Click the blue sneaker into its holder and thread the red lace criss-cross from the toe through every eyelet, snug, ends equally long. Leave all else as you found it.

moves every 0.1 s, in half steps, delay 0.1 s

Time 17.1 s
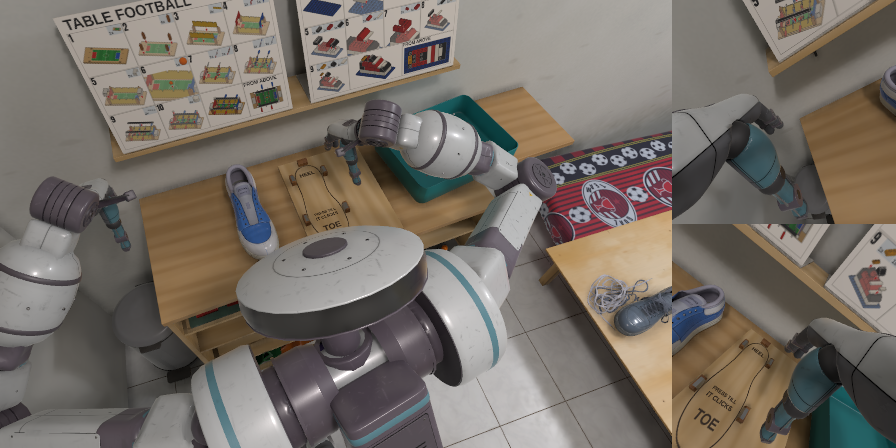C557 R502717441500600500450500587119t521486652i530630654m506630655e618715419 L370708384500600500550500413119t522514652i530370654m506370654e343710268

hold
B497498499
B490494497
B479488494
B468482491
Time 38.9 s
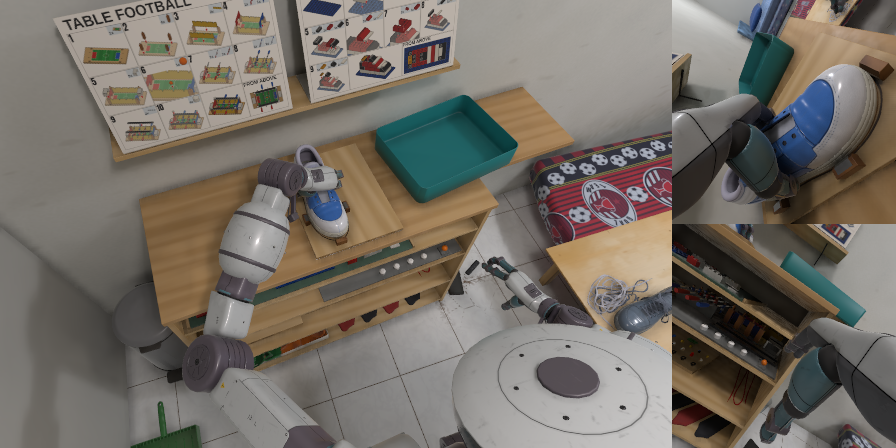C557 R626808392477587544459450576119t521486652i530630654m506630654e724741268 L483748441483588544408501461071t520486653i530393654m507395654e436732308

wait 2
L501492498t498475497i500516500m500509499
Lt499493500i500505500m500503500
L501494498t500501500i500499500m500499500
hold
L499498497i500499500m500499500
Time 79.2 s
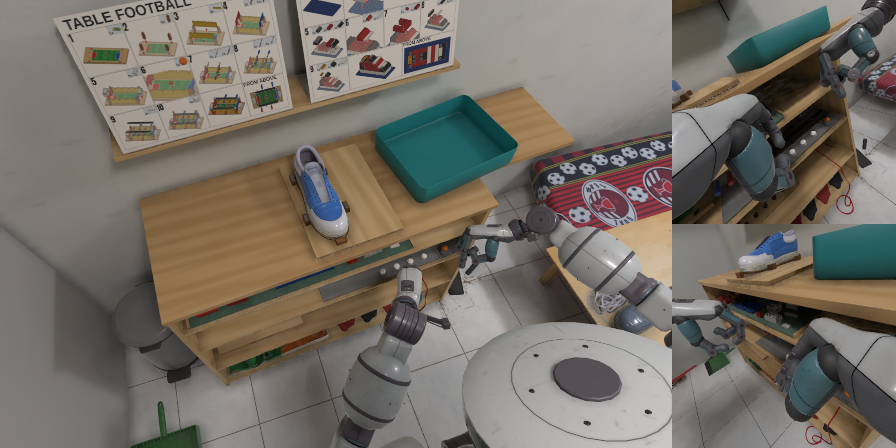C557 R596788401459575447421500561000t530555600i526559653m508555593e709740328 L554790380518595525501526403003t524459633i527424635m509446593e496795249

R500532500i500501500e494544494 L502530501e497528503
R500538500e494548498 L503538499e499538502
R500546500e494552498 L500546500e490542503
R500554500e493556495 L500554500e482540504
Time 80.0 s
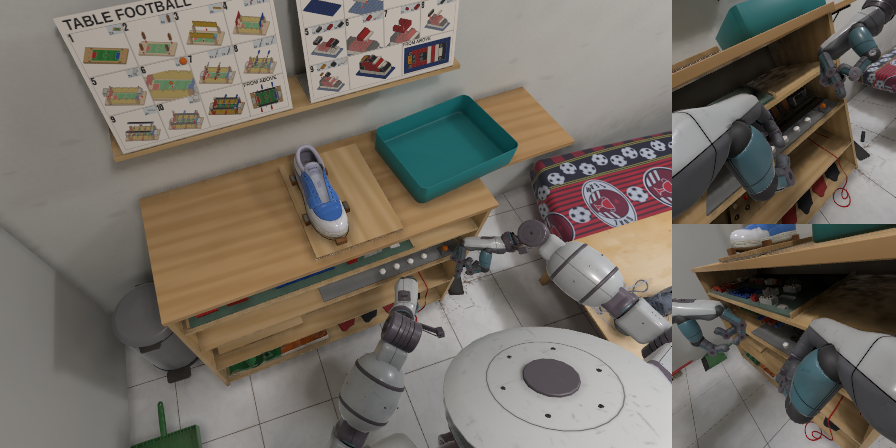C557 R596806401459575447421500561000t530554600i526559653m508555593e707760325 L554807380518595524501525403003t524459633i527424635m509446593e492809250

R500544500e499546502 L500544500e502546501
R499544502e500546500 L500544500e502548501
R500542500e500546500 L500542500e501548503
R500542500e502546501 L500544500e502548501
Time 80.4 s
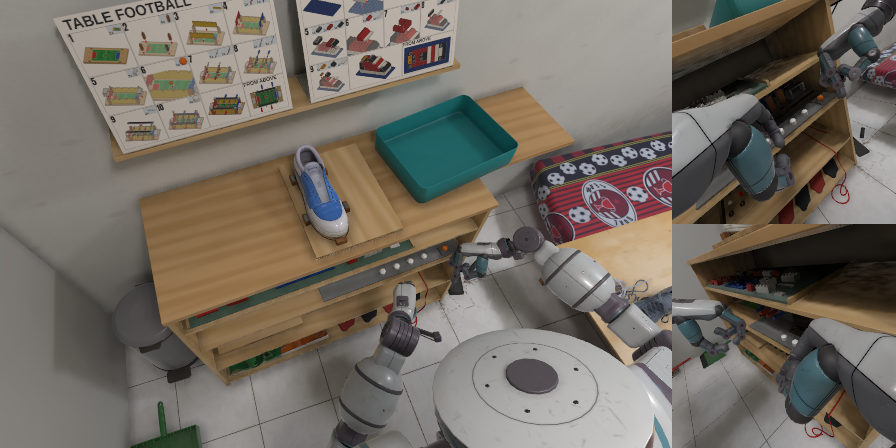C557 R596816401460574447421501561000t530554600i526559653m508555593e707770326 L554817380518595524501525403003t524459633i527424635m509446593e492819250

R500542500e502544501 L500542500e501548503
R500542500e502544501 L500542500e501550503
R500544500e502546501 L500542500e503550503
R500544500e502546501 L500542500e503550503
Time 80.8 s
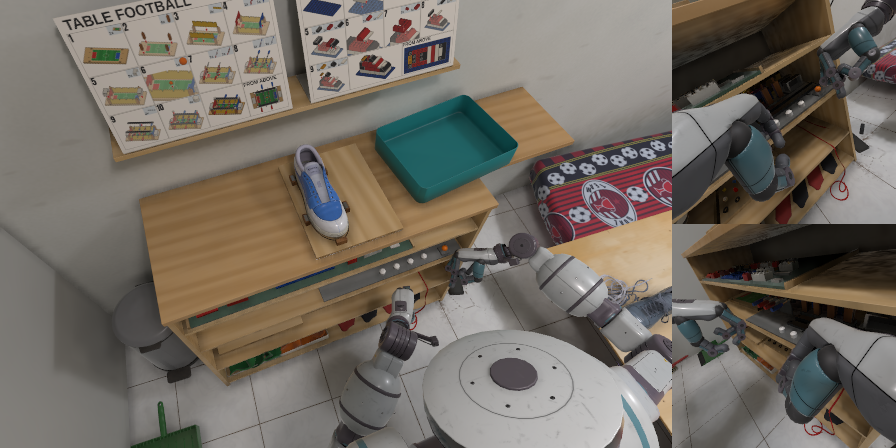C557 R596824401460574447421501561000t530554600i526559653m508555593e707779326 L554826380518595525501525403003t524459633i527424635m509446593e492829250

R500544500e502546501 L499544502e501550503
R500540500e502544501 L499542502e501550504
R500542500e502544501 L500542500e502550505
R499540502e504544501 L500538500e502550505
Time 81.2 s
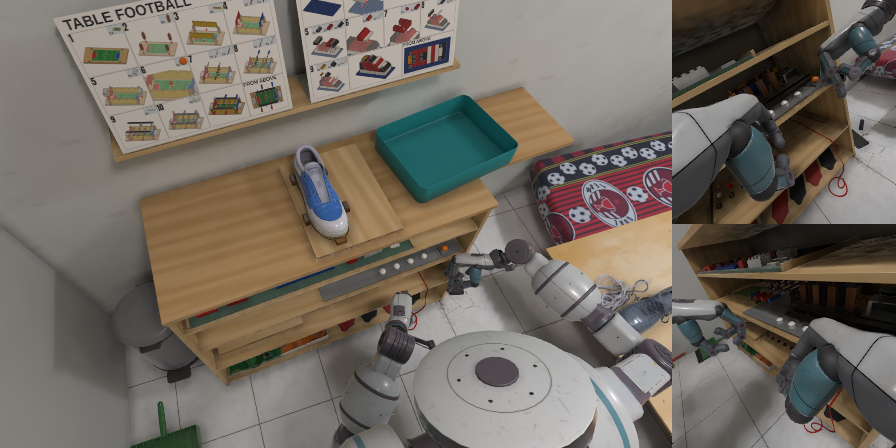C557 R596834401460574447421501561000t530554600i526559653m508555593e707789326 L554835380518595524501525403003t524459633i527424635m509446593e493840251

R499540502e502544501 L502540501e502550505
R500540500e502544501 L502540501e502548505
R500540500e502542501 L500540500e501548503
R500540500e502542501 L500540500e501546503
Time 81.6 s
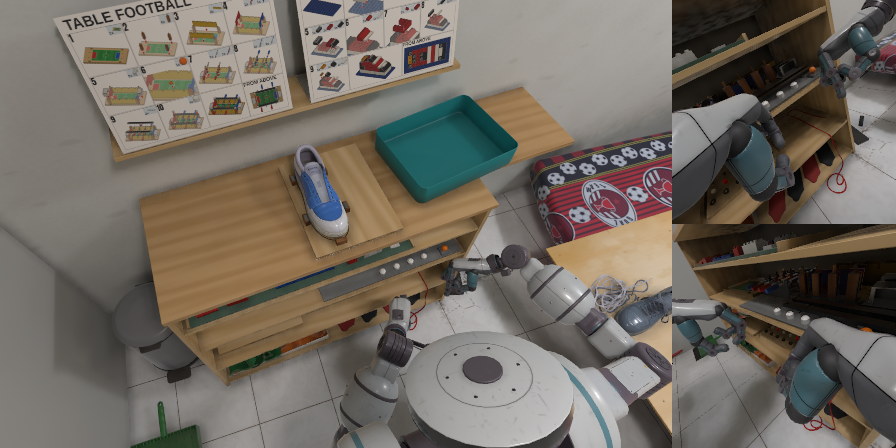C557 R596842401460574447421501561000t530554600i526559653m508555593e708798326 L554844380518595524501525403003t524459633i527424635m509446593e493850252

R500540500e501542498 L499540502e501544503
R500540500502500501500e499542497 L499538502e499542502
R500536500e501540498 L500536500502500501500e499540502
R500536500e500540500 L500538500e500540500
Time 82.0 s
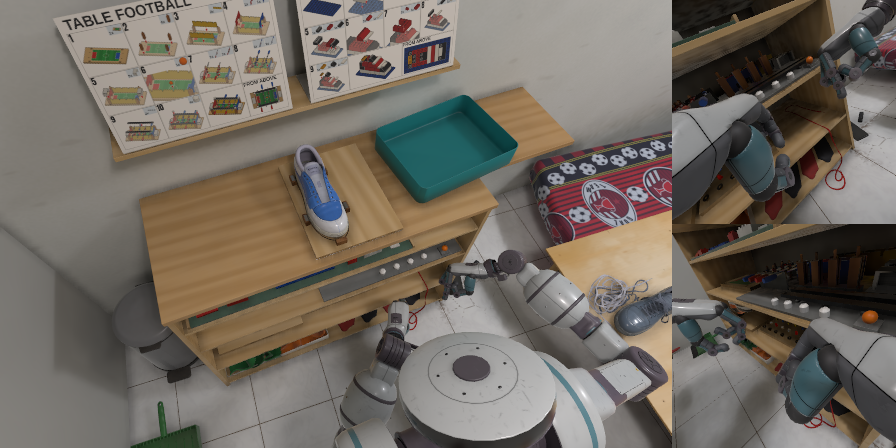C557 R596851401460574447421500561000t530554600i526559653m508555593e708807326 L554852380518595525501525403003t524459633i527424635m509446593e493859253

R499538502e498540499 L500538500e500540500
R499534502e498538499 L500534500e501536503
R500526500e498532499 L500526500e499530502
R501516498e497522497 L500516500e500518500
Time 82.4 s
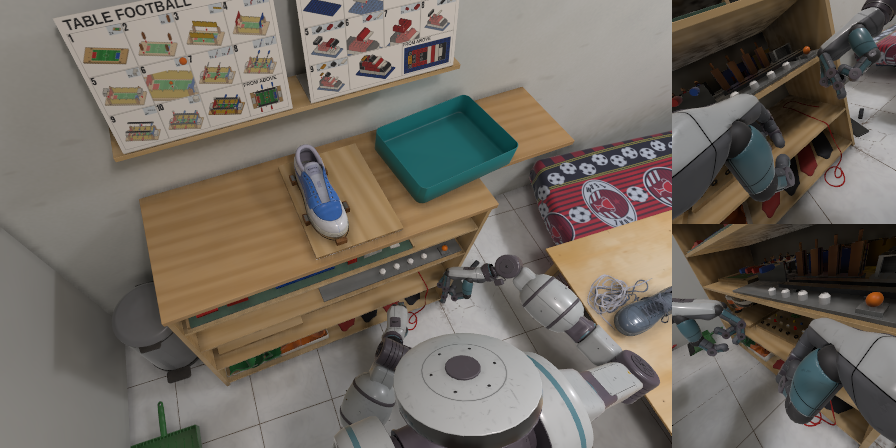C557 R596858402459575447421500561000t530554600i526559653m508555593e708815326 L554860380518595525501525403003t524459633i527424635m509446593e493868253

R501510498 L500508500
L501504498
hold
L500502500
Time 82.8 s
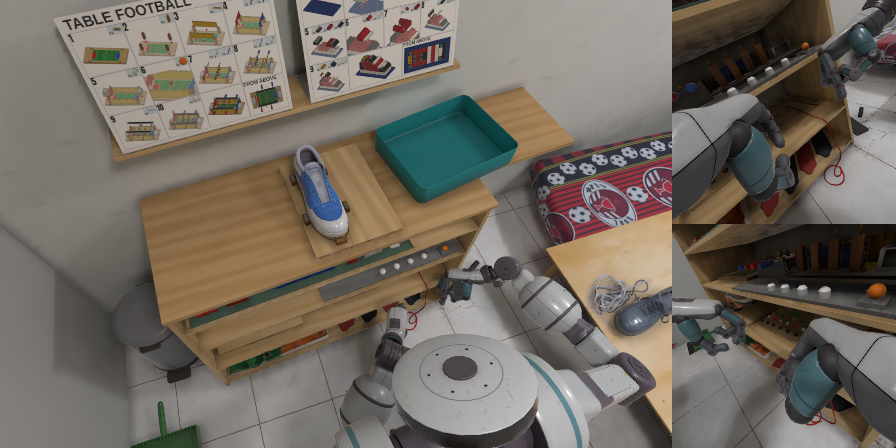C557 R596860401459575447421500561000t530554600i526559653m508555593e707818325 L554862380518595525501526403003t524459633i527424635m509446593e493870252

hold
hold
R506518506512512491500
R517540519531526479500
R522550523539534474500
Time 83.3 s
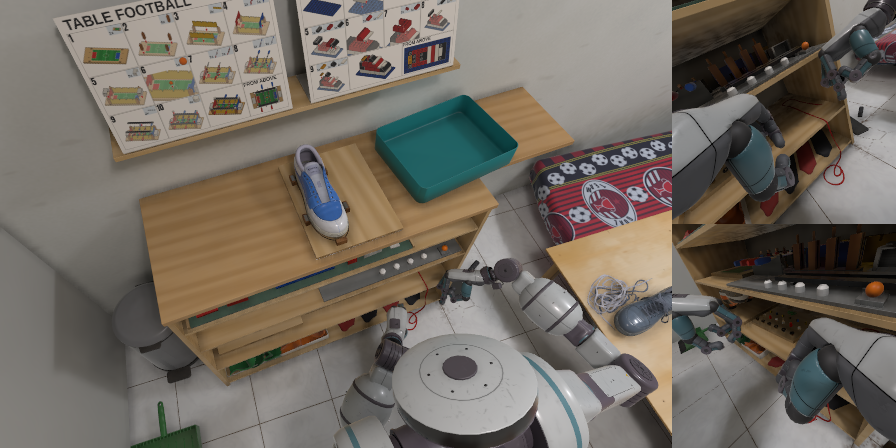C557 R597863403460579454424500565000t530554600i526559653m508555593e708817324 L554862380518595525501525403003t524459633i527424635m509446593e493870252

R522548523540534472500e525480454
R519548524539532474500e509504452
R514544526541532474500
R511542527543532475500
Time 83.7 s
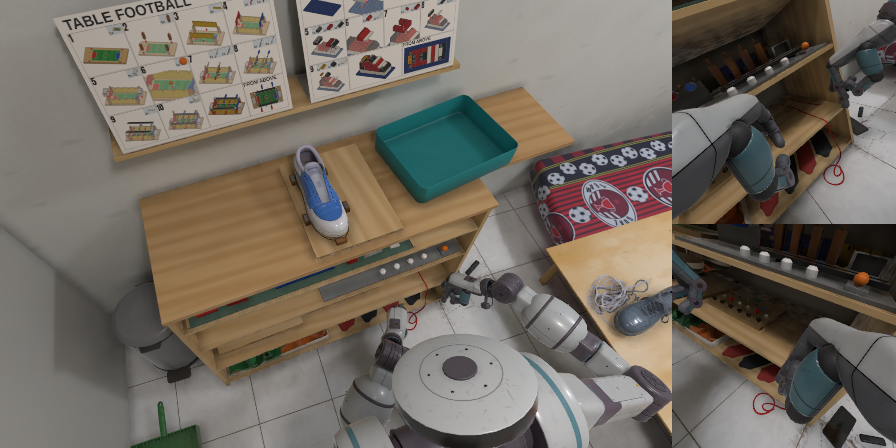C557 R602874409470594486440493580000t530554600i526559653m508555593e712815315 L554862380518595525501525403003t524459633i527424635m509446593e493870252

R509538533545530476500
R505534538549526477500
R500532540550524478500
R498530540550522480500
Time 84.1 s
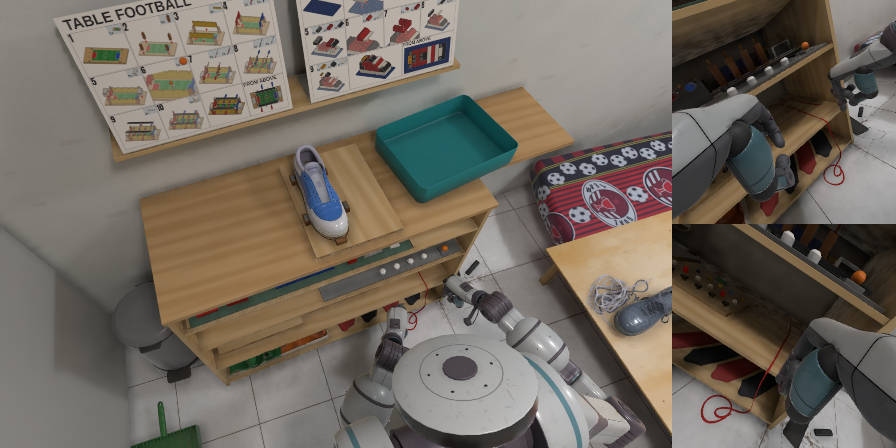C557 R604882418486597521454475585000t530554600i526559653m508555593e699834298 L554862380518595525501525403003t524459633i527424635m509446593e493870252

R498528542547520481500e368596419
R493526550540518483500e371582445
R485522559531514486500e380570478
R481516565519508490500e415550518
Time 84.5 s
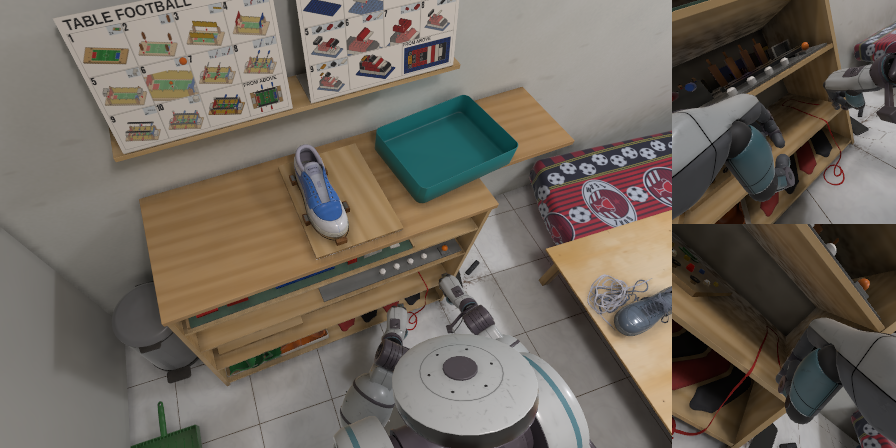C557 R604887429502587550461455580000t530554600i526559653m508555593e675853283 L554862380518595525501525403003t524459633i527424635m509446593e493870252

R478510568e450530550
R477506570503502499500e468518565
R477506570e473514569
R477506570
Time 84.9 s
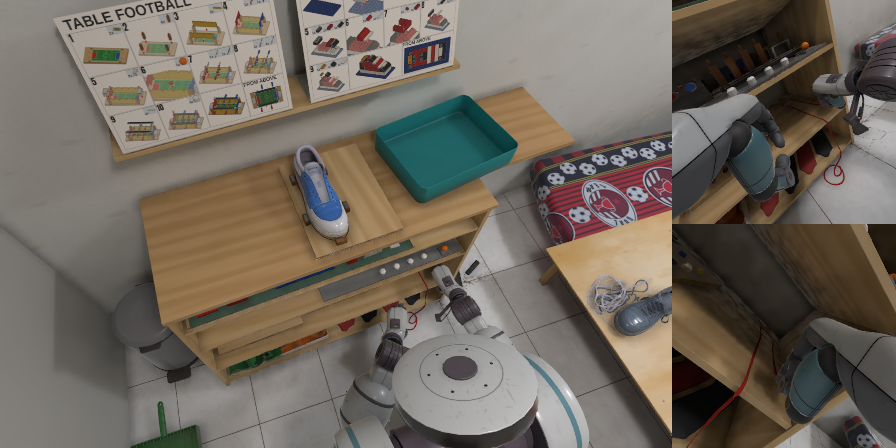C557 R599889443506584554461452579000t530554600i526559653m508555593e662861291 L554862380518595525501526403003t524459633i527424635m509446593e493870252

R477506570
R477504570
R477504564
R486502540
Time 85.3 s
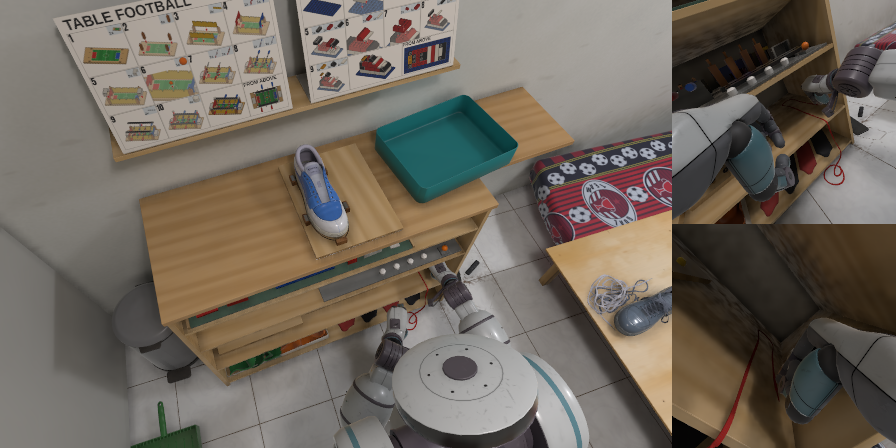C557 R594891458506584554461452579000t530554600i526559653m508555593e656863306 L554862380518595525501525403003t524459633i527424635m509446593e493870252

hold
hold
hold
R502508518
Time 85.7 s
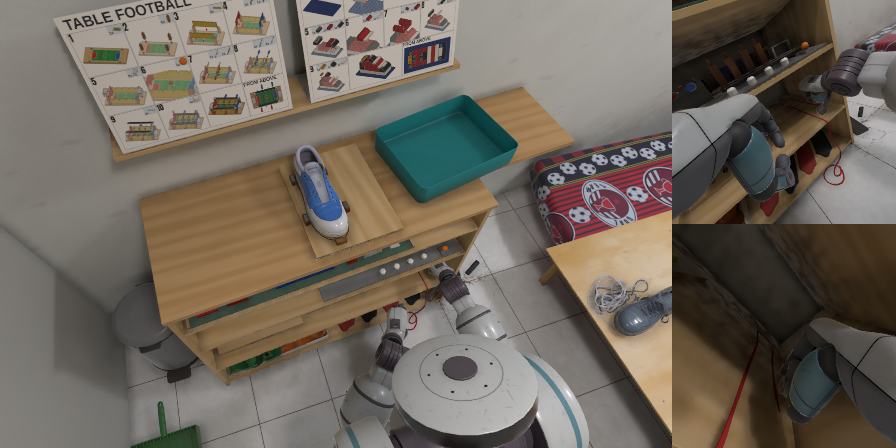C557 R593891461506584554461452579000t530554600i526559653m508555593e654863311 L554862380518595525501526403003t524459633i527424635m509446593e493870252

R504514536
R505518544
R505516540
R503514527
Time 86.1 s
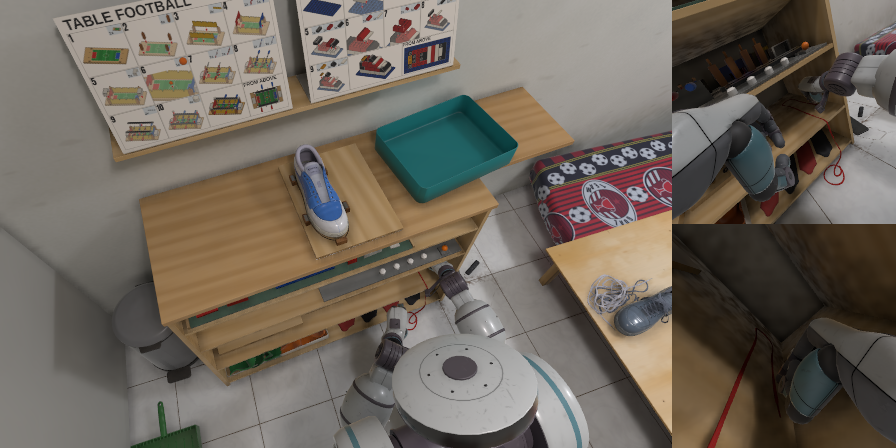C557 R594894468506584554461452579000t530554600i526559653m508555593e653863316 L554862380518595525501525403003t524459633i527424635m509446593e493870252

R501514509
R500514500
R500512500
R500510500i499502501
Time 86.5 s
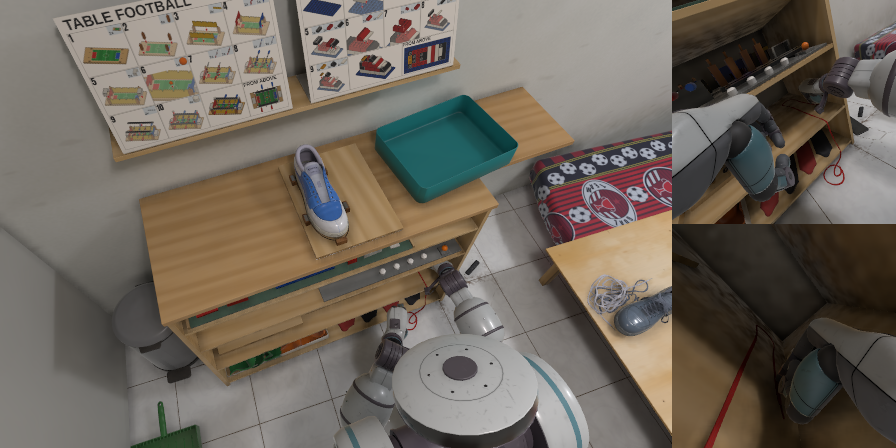C557 R594896470506584554461452579000t530554600i526559653m508555593e652863318 L554862380518595525501526403003t524459633i527424635m509446593e493870252

hold
hold
R503508492i500501500
R504508484
R508508473
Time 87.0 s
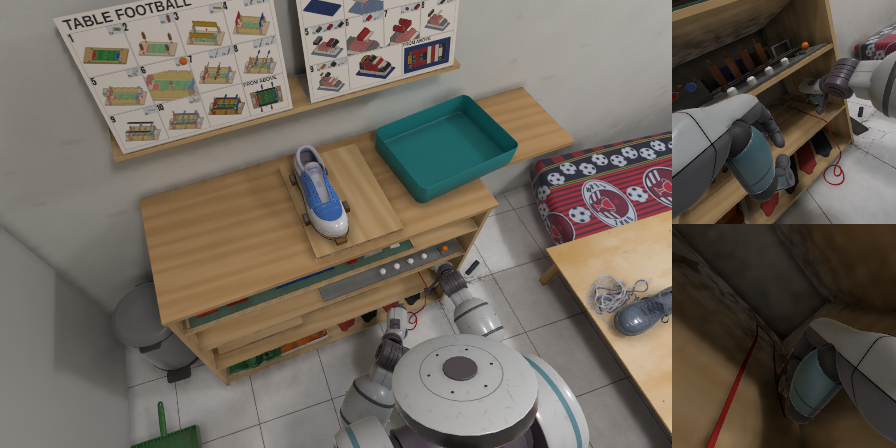C557 R594896470506584555461452578000t530554600i526561654m508555593e652863318 L554862380518595525501526403003t524459633i527424635m509446593e493870252

R509508463
R511508457
R511508457
R513508458
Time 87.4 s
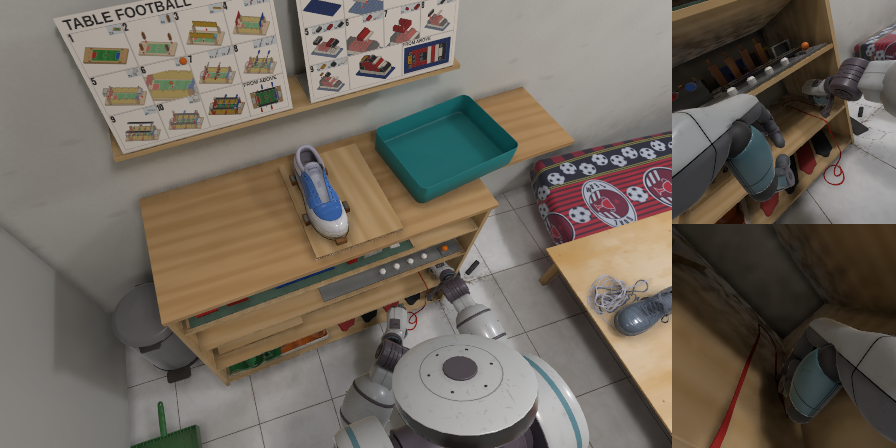C557 R596897463506584555461451578000t530554600i526561654m508555593e654863311 L554862380518595525501526403003t524459633i527424635m509446593e493870252

R514508456
R514508456i500499500
R511508457
R511508457i500498499
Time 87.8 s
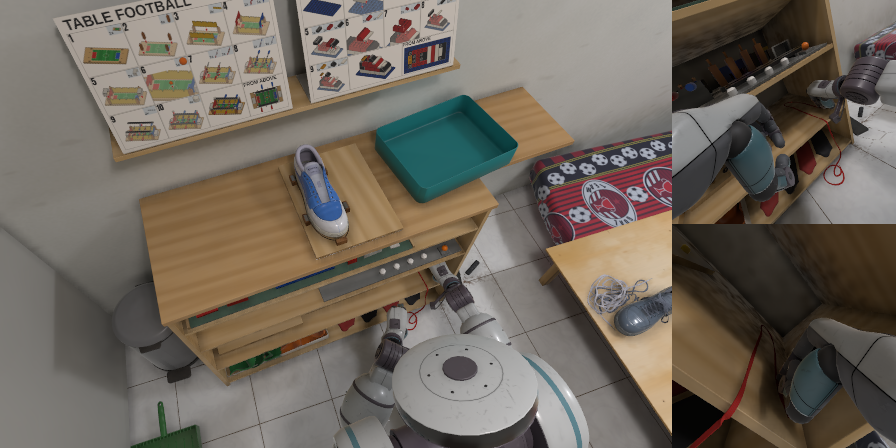C557 R598896455506583555461451578000t530554600i526562654m508555593e657863303 L554862380518595525501526403003t524459633i527424635m509446593e493870252

R513506458i501495498
R514506456
R512508460i500497499
R508508473i500497499
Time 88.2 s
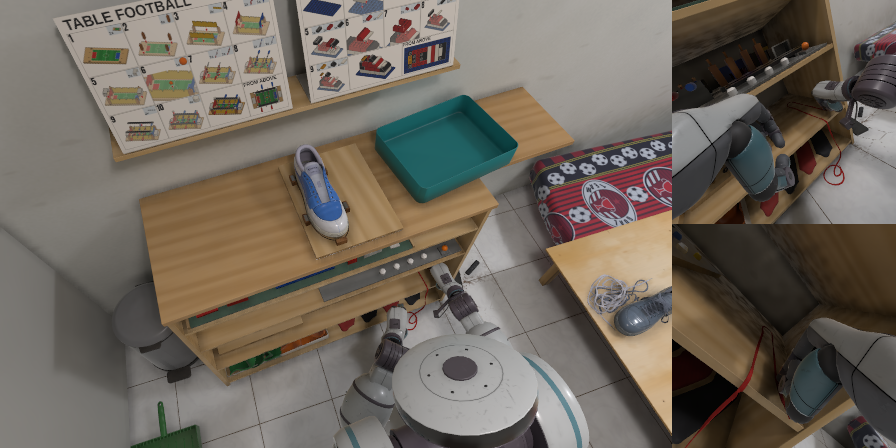C557 R601896447506584555461451578000t530554600i526561654m508555593e659862294 L554862380518595525501526403003t524459633i527424635m509446593e493870252

Ri500498499
Ri500497499
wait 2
R495508496i501496498
R489506494i501495498
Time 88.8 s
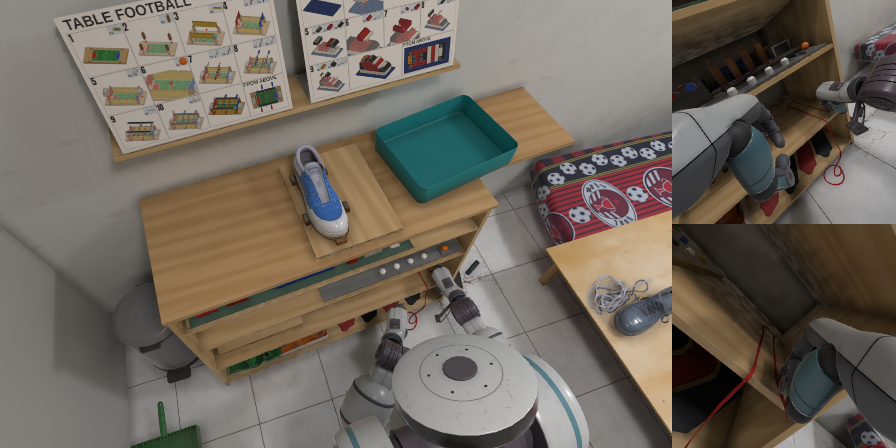C557 R601897443506584555461451578000t530554600i526561654m508555593e660862291 L554862380518595525501526403003t524459633i527424635m509446593e493870252

R486506493
R485504495i500497499
R489490496i500498499
R498474493497498501500
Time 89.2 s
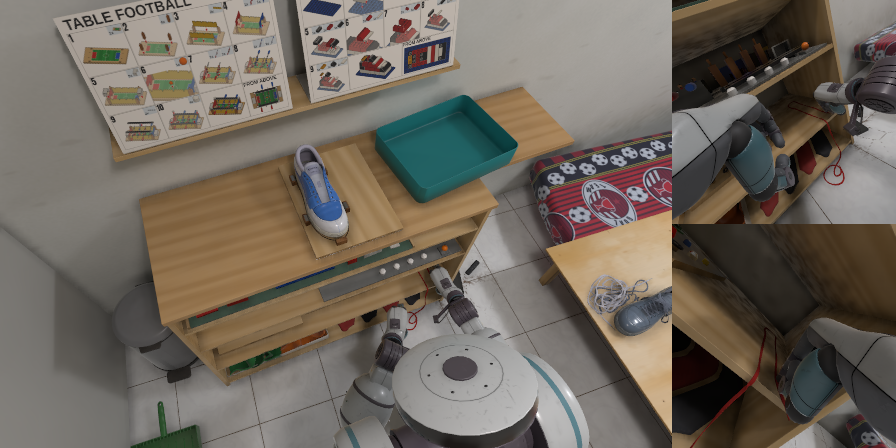C557 R599896442506584555461452578000t530554600i526559653m508555593e658863290 L554862380518595525501526403003t524459633i527424635m509446593e493870252

R517464476489494500500
R533462455479488499500i500501501
R545462440471482498500i500502501e659404536
R550464433467480499500
